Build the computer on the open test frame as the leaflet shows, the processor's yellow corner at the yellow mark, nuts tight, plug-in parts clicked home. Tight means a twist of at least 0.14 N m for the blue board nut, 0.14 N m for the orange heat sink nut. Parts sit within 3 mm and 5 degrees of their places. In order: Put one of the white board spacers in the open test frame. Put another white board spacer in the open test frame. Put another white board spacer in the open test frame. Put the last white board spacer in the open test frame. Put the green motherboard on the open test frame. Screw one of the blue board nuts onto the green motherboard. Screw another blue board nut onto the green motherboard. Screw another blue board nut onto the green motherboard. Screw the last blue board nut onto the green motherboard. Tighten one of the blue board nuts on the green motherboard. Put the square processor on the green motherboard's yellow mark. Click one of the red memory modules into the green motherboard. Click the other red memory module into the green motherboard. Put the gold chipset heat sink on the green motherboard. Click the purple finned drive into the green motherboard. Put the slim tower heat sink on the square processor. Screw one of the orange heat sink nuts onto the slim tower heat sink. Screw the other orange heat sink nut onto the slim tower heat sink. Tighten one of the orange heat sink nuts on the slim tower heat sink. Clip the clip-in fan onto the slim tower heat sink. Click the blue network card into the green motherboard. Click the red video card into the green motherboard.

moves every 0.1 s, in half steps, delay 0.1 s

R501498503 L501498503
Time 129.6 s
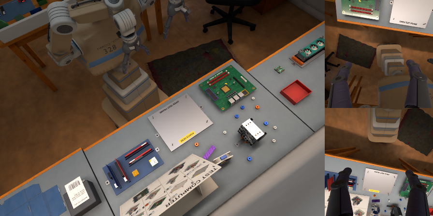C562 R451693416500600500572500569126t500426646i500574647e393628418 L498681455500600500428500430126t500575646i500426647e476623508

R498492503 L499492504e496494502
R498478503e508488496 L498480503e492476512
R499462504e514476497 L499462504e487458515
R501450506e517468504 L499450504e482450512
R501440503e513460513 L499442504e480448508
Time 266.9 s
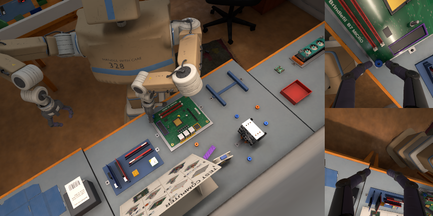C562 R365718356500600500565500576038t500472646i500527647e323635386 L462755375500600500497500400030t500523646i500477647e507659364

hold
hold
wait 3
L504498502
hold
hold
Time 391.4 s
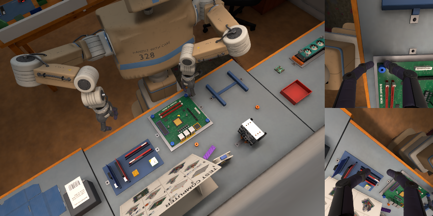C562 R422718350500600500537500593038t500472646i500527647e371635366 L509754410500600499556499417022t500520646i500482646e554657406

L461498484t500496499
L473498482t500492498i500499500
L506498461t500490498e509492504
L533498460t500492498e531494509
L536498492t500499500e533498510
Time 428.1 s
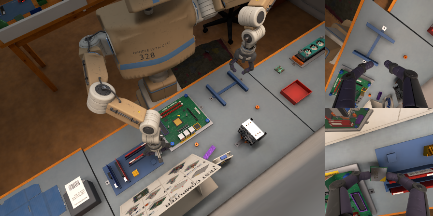C562 R472754328500600499403500477031t500475630i500522630e427662351 L573718415500600500593500463025t500521646i500480646e597635462

R557480601502582501500e539486515
R556482598502580501500e548486520
R556488598502580501500e553492525
R551500589500578500500e554498527
R544516580500574500500e552510526
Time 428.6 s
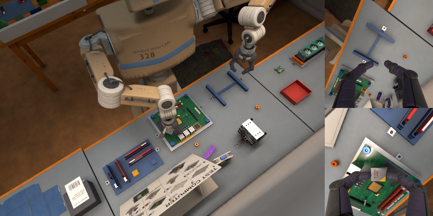C562 R487750354500600500412500547031t500475630i500522630e437659356 L573718415500600500593500463025t500521646i500480646e597635462

R531526561501562498500e539526521
R517528536503544499500e525528513
R507520518503526499500e514522504
hold
hold
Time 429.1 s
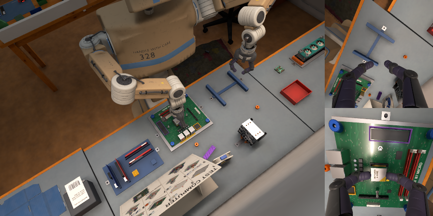C562 R495756367500600501444500583031t500475630i500522630e446664361 L573718415500600500593500463025t500521646i500480646e596634462

hold
hold
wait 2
R498498499
hold
hold
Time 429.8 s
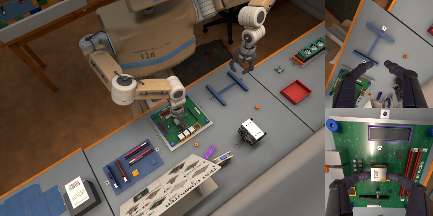C562 R496756367501600501445500583031t500475630i500522630e446664360 L573718415500600500593500463025t500521646i500480646e597634462

hold
hold
R497496501
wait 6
R497500503
R497504503
R497508503
R497508503
R497506503
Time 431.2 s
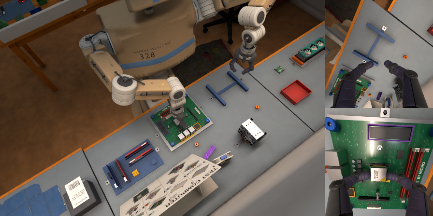C562 R496758367501600501445500583031t500475630i500522630e447665361 L573718415500600500593500463025t500521646i500480646e596634462

R497504501
R497504501
R497504501
R497502501500500500500
R497498501
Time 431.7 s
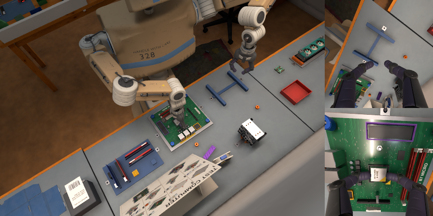C562 R496759367501600501445500583031t500475630i500523630e447666361 L573718415500600500593500463025t500521646i500480646e596634462

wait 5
Rt500502499i500497499
Rt500499500i500501500
Rt500497500i500502500
Rt500495500i500505500
Rt500495500i500505500
hold
